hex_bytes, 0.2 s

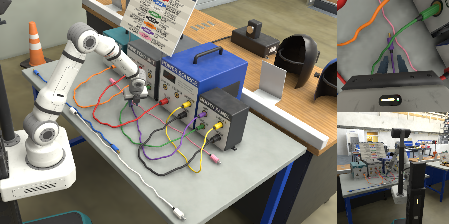R -94 1117 1597, -11 92 38, 96 0 28, 25. Base. Camera 1162, 4 59 81, 100 -7 0

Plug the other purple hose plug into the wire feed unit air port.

8127FA8F67FC80380DC4C800800800
